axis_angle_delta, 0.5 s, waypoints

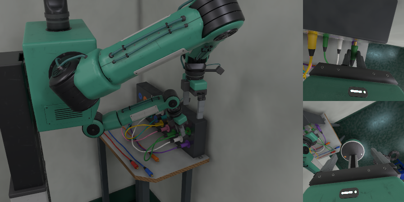R 489 -109 1220, 0 0 -100, 0 -100 0, 110. L 577 178 939, 31 7 -95, 22 -98 0, 18. Base. Camera 20 -1059 1738, 28 86 -42, 95 -31 0

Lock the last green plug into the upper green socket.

right position: 0.0 0.0 0.0
left position: 2.2 0.4 0.1; rotation: -0.48 -0.87 -0.07 0.1; gripper: 0.0
base: 0.0 0.0 0.0
